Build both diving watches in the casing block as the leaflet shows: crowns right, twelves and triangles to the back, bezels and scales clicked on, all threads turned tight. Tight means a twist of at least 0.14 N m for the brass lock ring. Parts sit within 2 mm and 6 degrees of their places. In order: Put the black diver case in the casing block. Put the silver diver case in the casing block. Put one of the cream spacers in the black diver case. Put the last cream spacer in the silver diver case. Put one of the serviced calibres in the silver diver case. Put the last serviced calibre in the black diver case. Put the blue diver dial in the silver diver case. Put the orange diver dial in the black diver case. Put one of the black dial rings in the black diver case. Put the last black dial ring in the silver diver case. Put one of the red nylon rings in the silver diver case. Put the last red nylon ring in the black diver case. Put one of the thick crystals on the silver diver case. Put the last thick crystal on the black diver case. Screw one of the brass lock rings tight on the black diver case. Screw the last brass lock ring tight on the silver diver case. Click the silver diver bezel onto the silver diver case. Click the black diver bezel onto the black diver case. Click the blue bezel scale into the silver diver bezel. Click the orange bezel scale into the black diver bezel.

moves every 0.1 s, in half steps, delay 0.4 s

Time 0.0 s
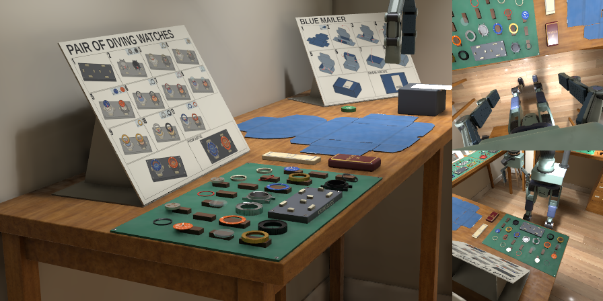C514 R575537583499600500541500591138e634431529

hold
B505502500
B517507500
B531514500
B541519500
B544520500
B539517500
B527512500
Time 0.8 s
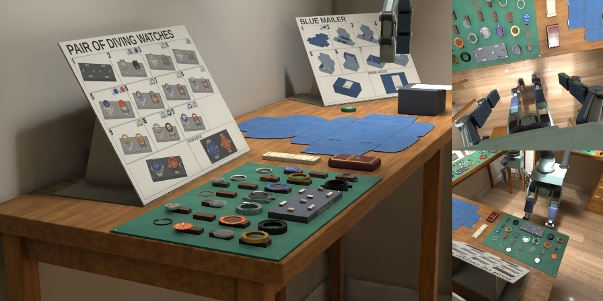C514 R571537583499600500541500591138e631431529

B511505500
hold
hold
hold
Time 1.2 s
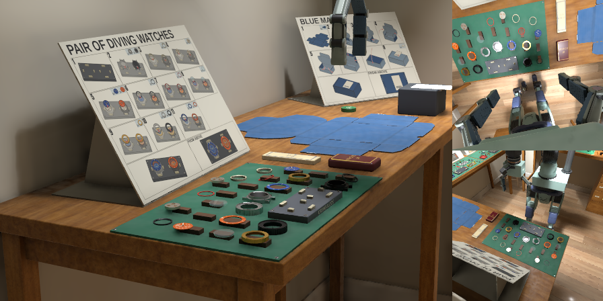C514 R550537583500600500541500591138e611431529

hold
hold
hold
R499510502500502500460
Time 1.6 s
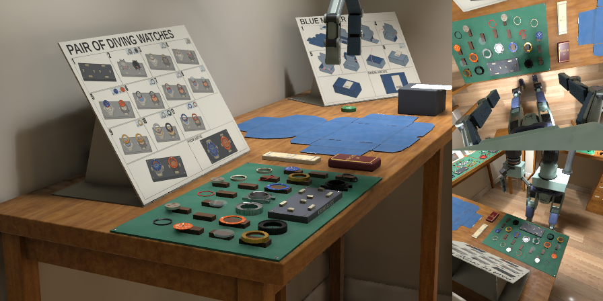C514 R550537583499600500541500591138e608431529

R501524502500504500460
R501542504500506500460
R500560506500506500460
R500578506500504500460
R502588507500504500460
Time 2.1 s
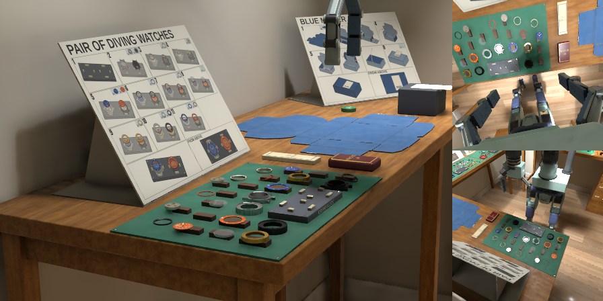C514 R549538583499600500542500591137e608431529

R502590507500506500460
R501590504500504500460
R501582502502504501461
R502566501502504501500
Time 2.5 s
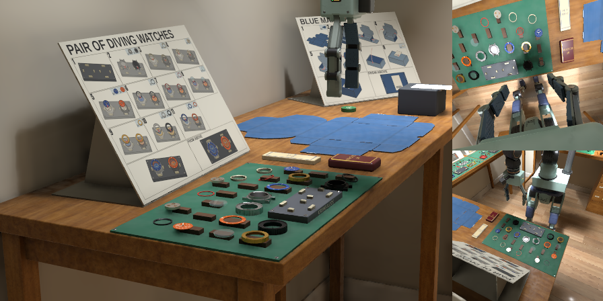C514 R549551584500600500545500589098e601433531

R502546499
R500530500500502500500
R500514500
hold
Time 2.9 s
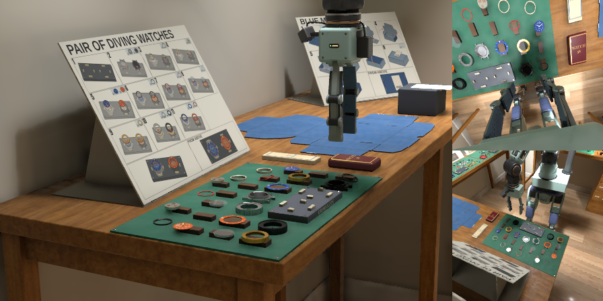C514 R549570585500600500548500588058e589439536

hold
hold
hold
hold
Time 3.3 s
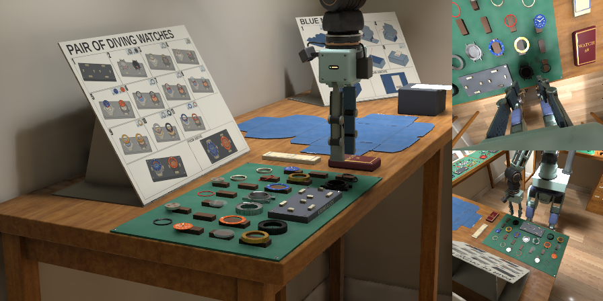C514 R549578585501600500550500587047e585443539

hold
R493492502
R486490505
R486518505
R490552506
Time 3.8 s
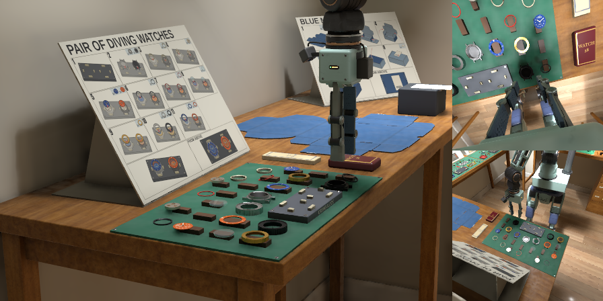C514 R550578585500600500550500587047e585442539

R493556504499498502500
R498538499
R502518499
hold
